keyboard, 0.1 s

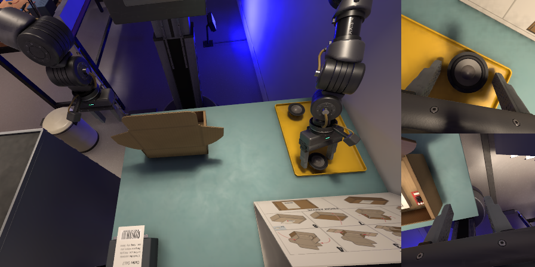R -354 527 371, 0 100 0, -100 0 -4, 50. L 330 636 239, 13 89 -43, -96 0 -29, 82. Base. Camera 1522, -8 87 49, 100 9 0

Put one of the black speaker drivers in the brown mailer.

L> f1
